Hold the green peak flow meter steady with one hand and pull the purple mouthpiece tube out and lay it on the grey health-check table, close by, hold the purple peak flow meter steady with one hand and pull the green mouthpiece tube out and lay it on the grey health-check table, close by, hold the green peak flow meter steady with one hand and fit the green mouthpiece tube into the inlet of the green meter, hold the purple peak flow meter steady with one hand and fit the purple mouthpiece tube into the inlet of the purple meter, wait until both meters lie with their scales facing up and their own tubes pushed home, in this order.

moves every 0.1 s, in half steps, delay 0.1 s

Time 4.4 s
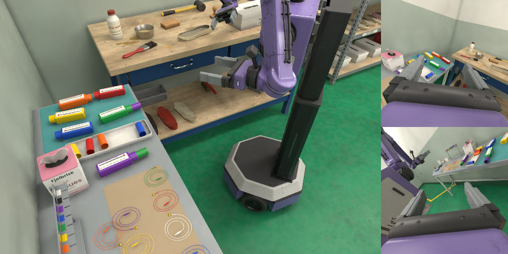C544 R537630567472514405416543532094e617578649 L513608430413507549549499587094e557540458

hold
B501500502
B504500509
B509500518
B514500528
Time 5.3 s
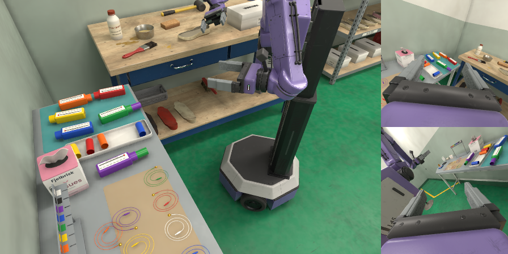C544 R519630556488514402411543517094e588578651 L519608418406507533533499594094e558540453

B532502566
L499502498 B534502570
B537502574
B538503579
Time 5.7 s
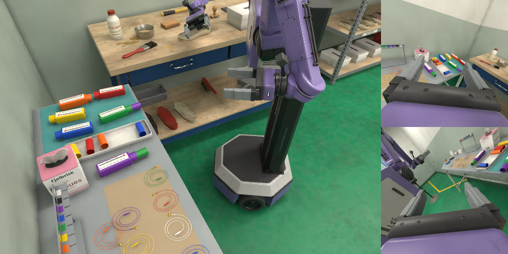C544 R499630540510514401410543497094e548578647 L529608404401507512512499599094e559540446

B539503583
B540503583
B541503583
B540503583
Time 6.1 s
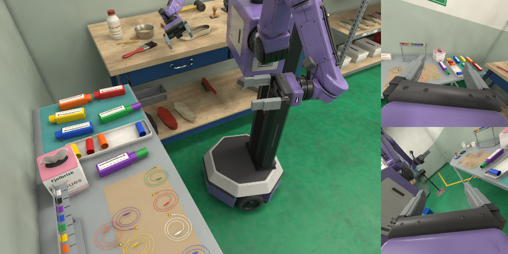C544 R483630518531514406413543478094e503578631 L542608392401507491491499600094e563540440

B539503581
B538503578
B537503575
B534503570
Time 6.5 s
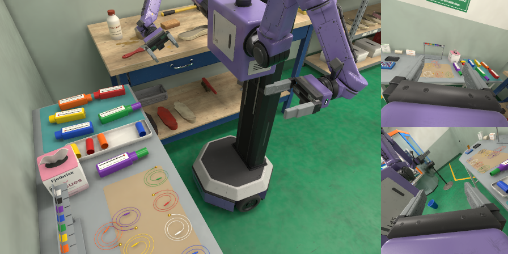C544 R471630489554514417421543456094e464578606 L561608382407507465465499594094e568540434

B531502564
B528502557
B525502551
B522502544
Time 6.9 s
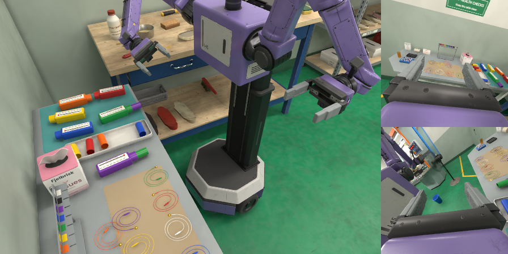C544 R467630468567514427430543443094e440578582 L574608379414507450450499586094e572540431

L500500500 B518501535
B513501526
L498498501 B508501518
R500498506 L500498503 B504501510
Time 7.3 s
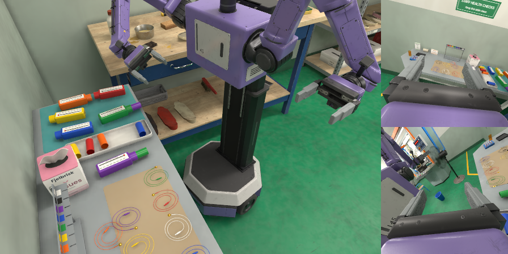C544 R467630460572514432434543439094e430578569 L578608378417507444444499583094e574540430

hold
R500500503
hold
hold
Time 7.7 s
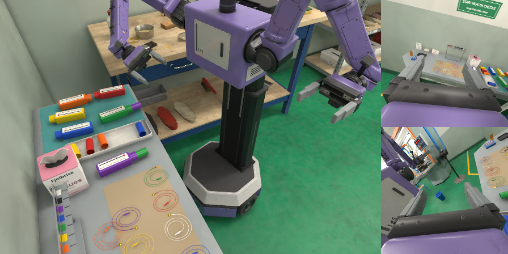C544 R467630460572514432434543438094e429578568 L579608378417507444444499583094e574540430

hold
hold
hold
R498506491501506502470 L498522501498500501460 B500500500
R491516481505514503500 L497550500498500501460
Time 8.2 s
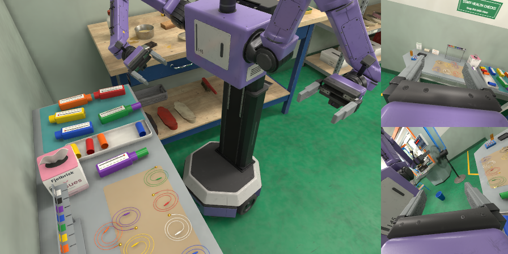C544 R467630460572514432434543439094e429578568 L579609378418507444444499583082e575540429

R485528468511526506500 L495588497496498501464e544540420
R480536459513534509500 L492614491e554560395
R475542456513538509500 L484632487e556578385
R470542460515538508500 L477636483500496497500e550588390
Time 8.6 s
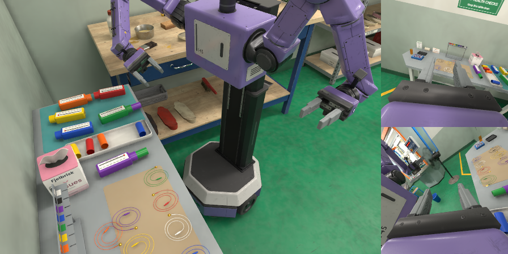C544 R464635453558522422422544454064e428578567 L577626377418505443443500582046e584549413

R464542465516540510500 L466634476502494496500e537592402
R461542470516540510500 L457630471506492495500e522590415
R461542476516540510500 L446624465510492494500e505582429
R460540482518540508500 L435616458513492491500e489570441
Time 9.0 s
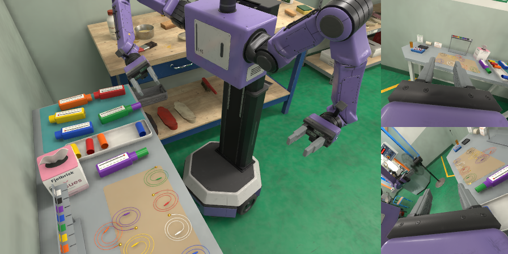C544 R458642448540531414413542475064e426585568 L572647373420507441441500581046e589565398

R458538488518538508500 L423604453518490487500e469550455
R452538497518540508500 L410592448521490484500e453530467
R446534502518542508500 L398576446527488482500e433508481
R444530506517542507500 L388562447531490481500
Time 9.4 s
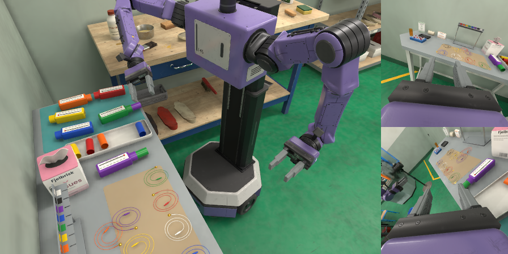C544 R451650446516543411408539503064e423604574 L556666363425520437435495576046e584573391

R446526507517542507500 L379542452534490478500e418464513
R448526510517540507500 L374526458536492477500e411448529
R451522516517540507500 L369506471537494476500e396434548
R452520523518540506500 L368492482536496474500e382428565
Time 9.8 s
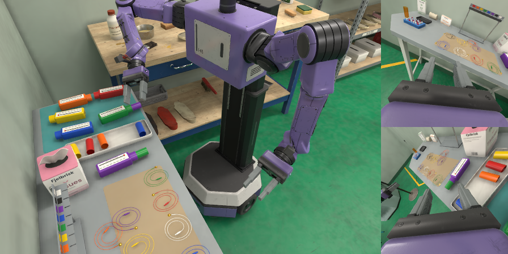C544 R443654447495551414410534526064e423608573 L538672355430538439431489572046e569566394

R451518529517540504500 L367476496536498474500e383426585
R449516533520538504500 L371466506533500474500e388430603
R451512538520538504500 L375454518532502475500e411436608
R450506543521538503500 L379448528529504475500
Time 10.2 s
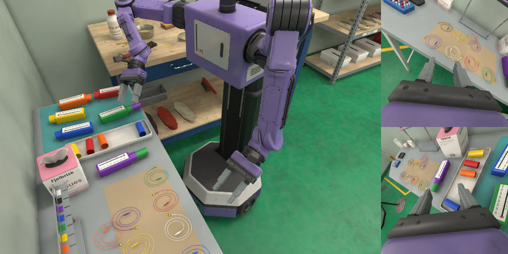C544 R433657453472561425419527552064e423607572 L512667354439562450429484568046e550554409

R448502547523538502500 L387444540527508476500
R448496553524538500500 L396442551524512476500
R446486557526536499500 L411442556520514477500
R442476561527534498500 L421444558514516477500
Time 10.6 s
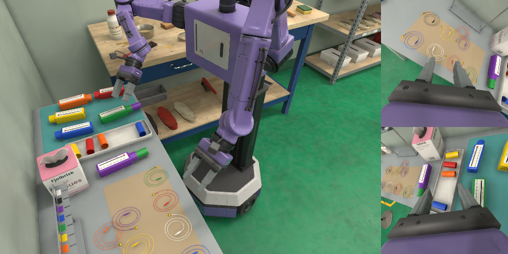C544 R425657460458568440431519570064e423603572 L495659361445575463430483569046e553547419

R433464566529530494500 L429444567509518479500
R424452565532524491500 L434446576507522481500
R425448560529516488500 L443452587504524480500e546516471
R428448552526510488500 L451460590503526482500e518506487
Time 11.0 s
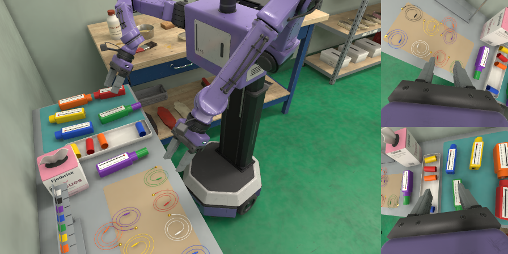C544 R413651471452578460444508583064e425599576 L482650373451583473436488576046e568549412

R443462541521508490500 L464472581500524484500e498498504
R458478531515508495500 L476482563498520489500e495496507
R478490517509506498500 L489492539e497498505
R491496508 L496496517500506497500e498498501
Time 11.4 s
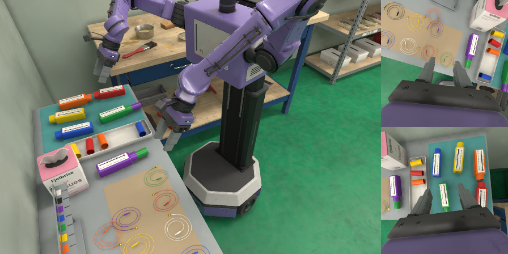C544 R403645478455585472449501586064e426597577 L475645387456587478447494584046e567548413

hold
R500500500
hold
hold
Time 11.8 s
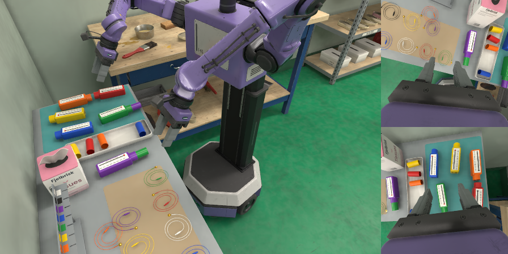C544 R403644478455585473449500586064e426597577 L475644387456587479447494585046e567548413

L500502500e517518474
Le532536448
Le543556428
Le545568424
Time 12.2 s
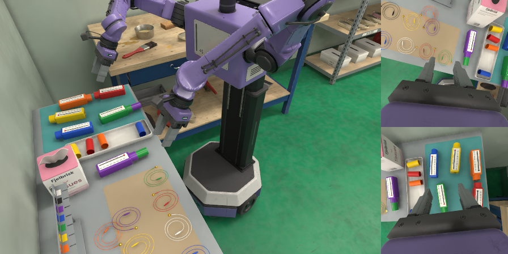C544 R403644478455585473449500586064e426597577 L475645387456588479448494585046e571553406

Le544578425
L500498500e539584429
Le533588434
Le528590441
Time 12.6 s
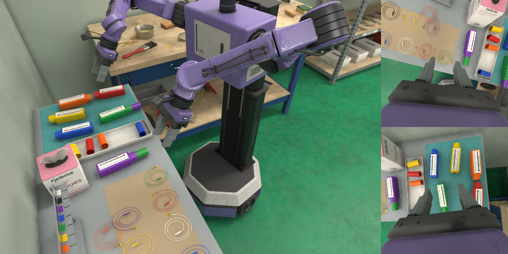C544 R403644478455585473449500586064e426597577 L475644387456587479447494585046e578567393

Le522590449
Le519588457
Le514586464
Le509580471
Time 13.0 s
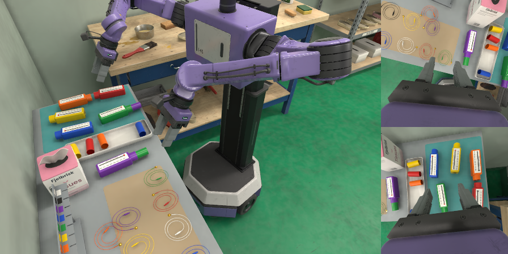C544 R403644478455585473449500586064e426597577 L475644387456587479447494585046e581582385

Le506574476
Le501572480
Le501572483
Le497568487
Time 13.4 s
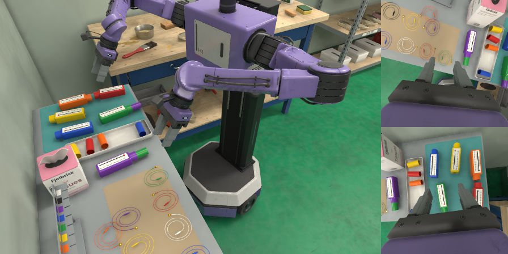C544 R403644478455585473449500586064e426597577 L475644387456587479447494585046e582595382

Le496566490
Le496560493
Le496564495
Re500500500 Le493554498
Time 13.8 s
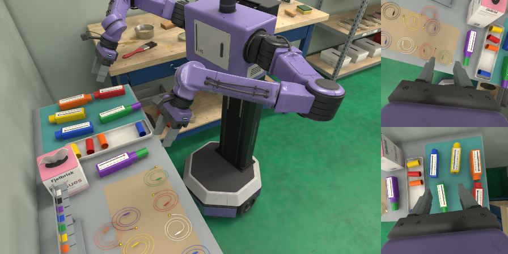C544 R403644478455585473449500586064e426597577 L476645387456587479447494585046e581605380

hold
hold
hold
hold
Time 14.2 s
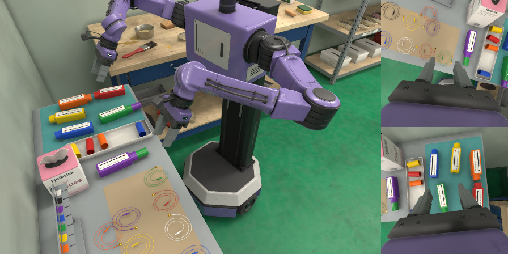C544 R403644478455585473449500586064e426597577 L475645387456587479447494585046e580610380

R500504497 L491506521498500501500
R498510491 L483514544497500505500
R495520485 L472526577495502507500
R494526484 L463534601494502508500e435518498
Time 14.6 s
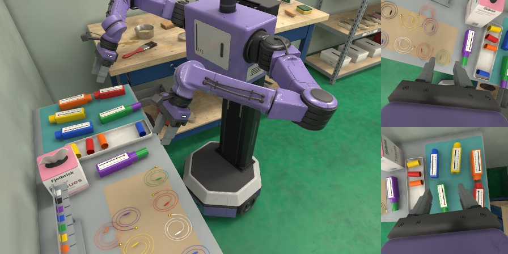C544 R402646477454585473449500586064e425597576 L473647393454586478448494585046e577611380

R494530481 L458538616492500509500e419522498
R494530481 L456538623492500509500e405522503
R496530480 L456538623491500511500
R494530481 L456538623491502511500
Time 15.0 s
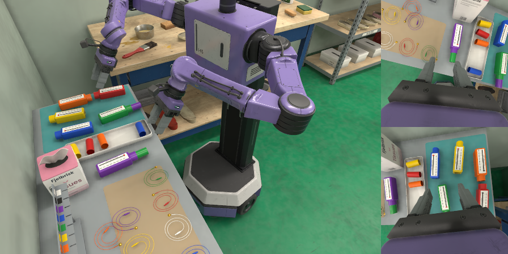C544 R401652473455585473449500586064e424597572 L464654416449582473448496585046e561614380

R496532483 L457540622491500511500
R496532483 L459538623492500509500
R497534484 L459538623492500509500
R497534484 L456538623492502509500
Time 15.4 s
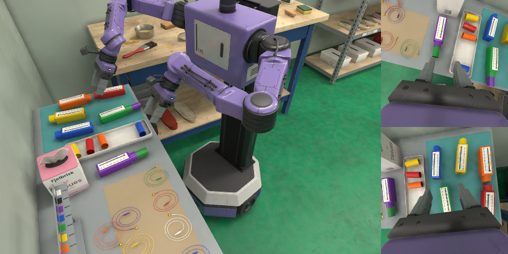C544 R400658470455585473449500586064e422598568 L457661437445577469448497585046e540616386

R495534485 L456540623492502509500e381518577
R497534487 L456540623492502509500
R497534487 L459540623492500509500
R498534489 L459538623491502511500
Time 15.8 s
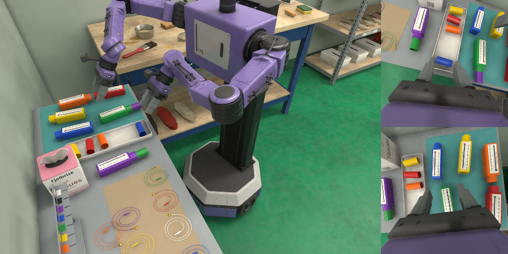C544 R400664468455585473449500586064e421600565 L449668458441573465449499586046e519618400

R499534490 L457538622491502511500
R499536493 L459538620492502509500
R499534496 L462536612494500508500
R500530497 L466532601
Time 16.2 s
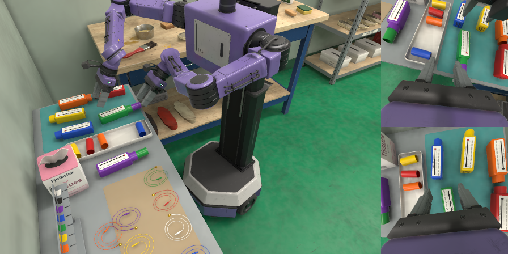C544 R399669467455585473449500586064e420602563 L442674477437568462449500586046e505621420

R500524497 L472526580498502504500
R502518499 L480520560
L488512535
hold
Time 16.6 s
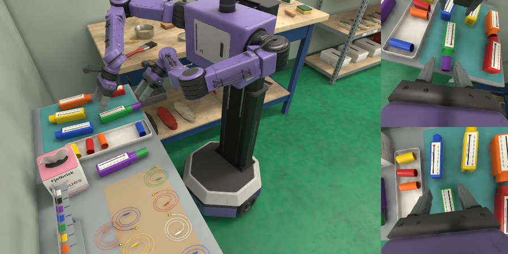C544 R400673466455585473449500586064e420603562 L438678489436566462449500586046e501624432

L498502504
hold
hold
R500520500 L488514492
R500542500502498499500 L475530487
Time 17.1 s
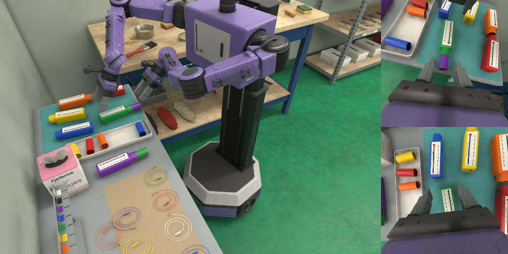C544 R400674466454585473449500586064e420603562 L437679488436566462449500586046e501625433

R500560500503498497500 L469546482500498500500
R500562500 L471550485
R501552502502500496500 L481546490
R501542502 L488538495
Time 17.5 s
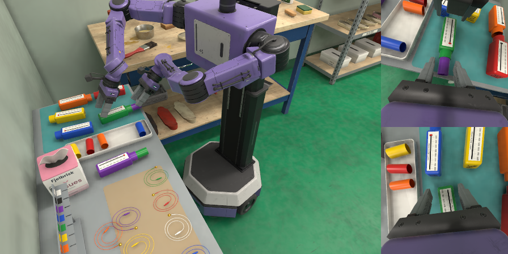C544 R399684466456586474449500586064e419606559 L432687486436567461449500586046e502630434

R501528502 L496528498
R501520502 L499518498
R500510500 L499510498
L499506498
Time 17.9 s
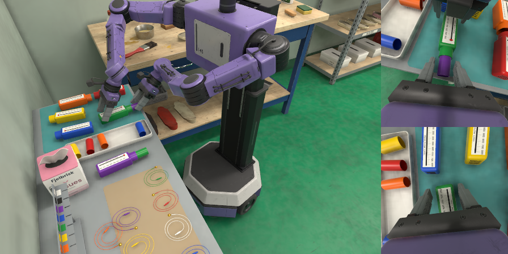C544 R400688467457586474449500586064e419608558 L431690486436566462449500586046e503632434

L500502500
hold
hold
R500500500500500500460 L500500500501500502460
R500500500500500500460 L500500500501500502460
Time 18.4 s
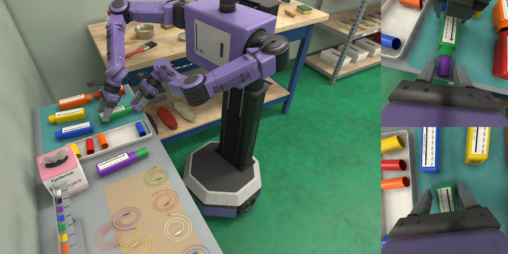C544 R400688467457586474449500586049e419608558 L431691486436566462449500586030e503632434

R500500500500500500460 L500500500500500500460
R502500499500500500490 L500500500500500500490
R502500499500500500490 L504500502500500500490
R501500502500500500490 L508500503500500500490
L515500508
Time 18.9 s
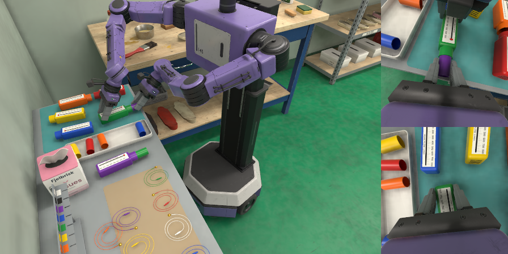C544 R400688467457586474449500586044e419608558 L432691486436566462449500586028e503633434

R500500500 L522500513
L529500518
L533500519
L533490519
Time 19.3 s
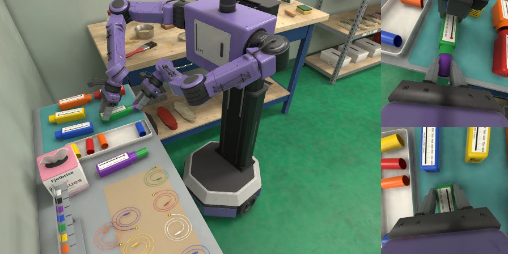C544 R400688467457586474449500586044e419608558 L436691488435566462449500586028e503632435

L527472513
L530454495500502500500
L541440467500506500500
L549444434500514500500
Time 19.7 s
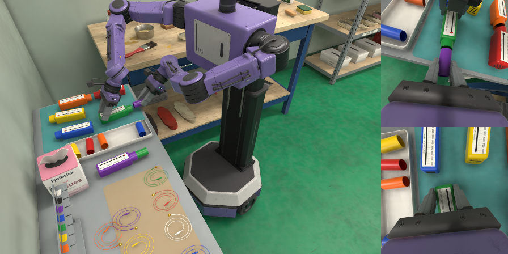C544 R400688467457586474449500586044e419608558 L440686489435566463450499586028e502627431

L551458409499524498500
L549476392499532498500
L547488386499536498500
L544496383500536500500
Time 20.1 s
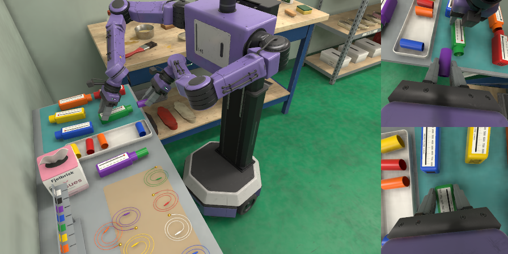C544 R400688467457587474449500586044e419608558 L450679471430566474466500594028e513623408

L542500384500538500500e646500366
L542504384500538500500e661500384
L541508385500538500500
L538514385500536500500
